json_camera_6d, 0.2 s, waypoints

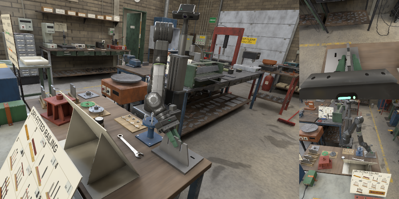R 125 198 801, 45 86 -23, -71 19 -68, 20. Base. Camera 548, 9 -93 -35
{"arm": {"position": [0.125, 0.198, 0.801], "rotation": [0.543, -0.472, -0.694, -0.707, 0.189, -0.682], "gripper": 0.020}, "base": [0.000, 0.000, 0.000]}

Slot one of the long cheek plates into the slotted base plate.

{"arm": {"position": [0.125, 0.199, 0.802], "rotation": [0.545, -0.469, -0.695, -0.706, 0.190, -0.682], "gripper": 0.026}, "base": [0.000, 0.000, 0.000]}
